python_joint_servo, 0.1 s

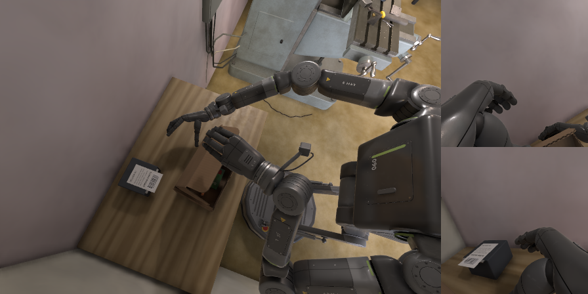R joints 74 15 -111 42 46 24 103, 682 -3 117, 11 87 -48, 96 3 27, 96, tips 15 -12 123, 21 106 124, 4 106 125, -12 107 122, -28 105 102. L joints 50 24 -34 123 21 -76 44, 523 51 359, 52 -35 -78, -79 15 -59, 67, tips 15 -6 124, 21 -88 125, 4 -88 125, -13 -88 122, -27 -91 109. Torso joints 336. Base. Camera 520 256 869, 1 -34 -94, -95 -30 10
right.servo_j([1.287, 0.263, -1.932, 0.733, 0.807, 0.419, 1.797])
right.gripper.move(0.096)
right.move_thumb(0.015, -0.012, 0.123)
right.move_index(0.021, 0.106, 0.124)
right.move_middle(0.004, 0.106, 0.125)
right.move_ring(-0.012, 0.107, 0.122)
right.move_little(-0.028, 0.105, 0.102)
left.servo_j([0.877, 0.412, -0.594, 2.141, 0.373, -1.322, 0.766])
left.gripper.move(0.067)
left.move_thumb(0.015, -0.006, 0.124)
left.move_index(0.021, -0.088, 0.125)
left.move_middle(0.004, -0.088, 0.125)
left.move_ring(-0.013, -0.088, 0.122)
left.move_little(-0.027, -0.091, 0.109)
torso.move(0.336)
base.move(0.000, 0.000, 0.000)

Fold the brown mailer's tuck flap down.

right.servo_j([1.282, 0.277, -1.911, 0.766, 0.812, 0.399, 1.770])
right.move_thumb(0.015, -0.011, 0.123)
right.move_index(0.021, 0.105, 0.124)
right.move_ring(-0.013, 0.106, 0.122)
left.servo_j([0.877, 0.406, -0.598, 2.103, 0.369, -1.288, 0.752])
left.gripper.move(0.072)
left.move_thumb(0.015, -0.004, 0.124)
left.move_index(0.021, -0.091, 0.125)
left.move_middle(0.004, -0.090, 0.125)
left.move_ring(-0.013, -0.091, 0.122)
left.move_little(-0.027, -0.092, 0.108)
